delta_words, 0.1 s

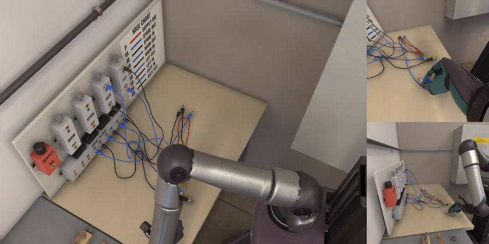R -76 1245 497, -40 72 57, 82 0 58, 1, tips 17 35 124, 16 60 125, 6 44 66, -10 42 59, -22 40 53. Base. Camera 1280, 0 80 59, 100 0 0

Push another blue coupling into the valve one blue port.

R right 17 away 9 ccw 6 close 1t500504499i500495499m500500500r500500499l500500500 B500500500
